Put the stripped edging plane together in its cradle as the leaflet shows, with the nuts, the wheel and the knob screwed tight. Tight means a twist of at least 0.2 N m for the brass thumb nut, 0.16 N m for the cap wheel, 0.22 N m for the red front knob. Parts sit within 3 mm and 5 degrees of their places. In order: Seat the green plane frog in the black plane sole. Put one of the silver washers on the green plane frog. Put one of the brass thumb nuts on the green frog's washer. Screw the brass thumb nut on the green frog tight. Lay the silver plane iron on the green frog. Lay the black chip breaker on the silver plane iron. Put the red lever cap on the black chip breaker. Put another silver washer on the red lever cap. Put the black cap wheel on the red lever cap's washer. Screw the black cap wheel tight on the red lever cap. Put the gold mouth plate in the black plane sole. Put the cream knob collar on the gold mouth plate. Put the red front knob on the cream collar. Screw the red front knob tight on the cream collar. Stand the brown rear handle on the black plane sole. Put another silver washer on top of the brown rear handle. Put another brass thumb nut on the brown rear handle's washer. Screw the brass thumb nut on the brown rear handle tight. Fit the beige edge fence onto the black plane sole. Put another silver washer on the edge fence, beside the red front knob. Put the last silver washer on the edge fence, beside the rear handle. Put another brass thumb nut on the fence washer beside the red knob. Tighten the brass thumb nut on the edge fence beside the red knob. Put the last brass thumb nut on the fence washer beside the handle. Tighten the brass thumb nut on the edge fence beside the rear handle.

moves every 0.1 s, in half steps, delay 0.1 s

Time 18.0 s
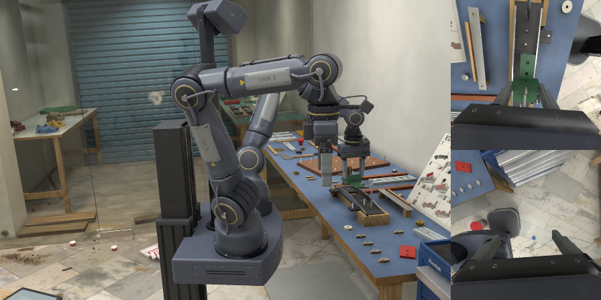C514 R549575477500600500484500401110e478524509 L615630635500600500401500490055e549530648

L510508465
L505514484
L500512497
hold
hold
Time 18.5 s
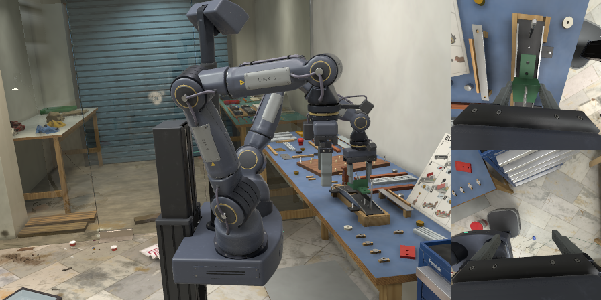C514 R549575477500600500484500401110e478524509 L617633631500600500401500490055e553531646

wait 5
L497498500
L497502500
L497506500
L497510500
L497510500
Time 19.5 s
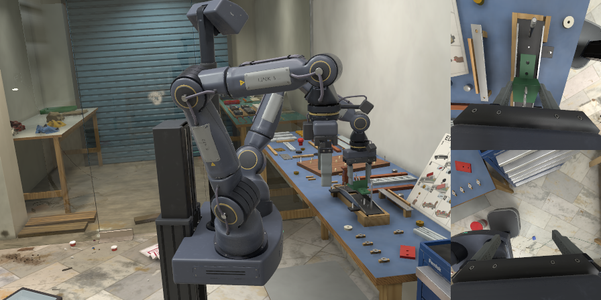C514 R549575477500600500484500401110e478524509 L617634631500600500401500490055e553531646

L497508500500500503500
L498508499
L500508500
L497510500
L497508500
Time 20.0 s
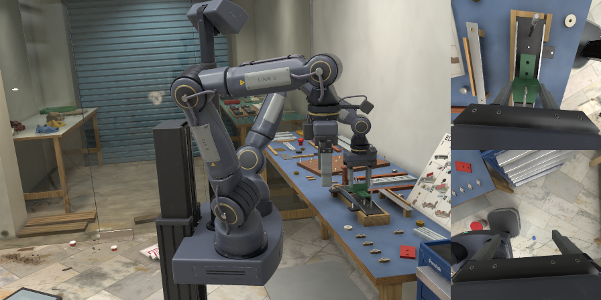C514 R549575477500600500484500401110e478524509 L617637631499600500401499490055e555532646

L497508500
L499506502
L497506500
L498506499
L498508499e507502491
